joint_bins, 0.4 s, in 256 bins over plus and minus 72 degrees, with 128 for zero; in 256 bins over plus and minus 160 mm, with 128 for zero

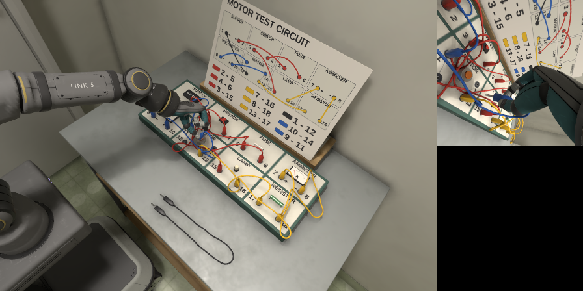R joints 17 12 5 103 -53 34 29, 522 -192 133, -9 -51 -86, 97 -24 4, 0, tips 14 31 104, 14 50 105, 6 38 52. Torso joints 427. Base. Camera 219 -493 744, 42 33 -84, 67 -74 4

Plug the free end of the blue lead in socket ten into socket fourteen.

115 159 123 102 114 158 146 0 128 128 128 128 128 128 128 128 128 128 128 128 128
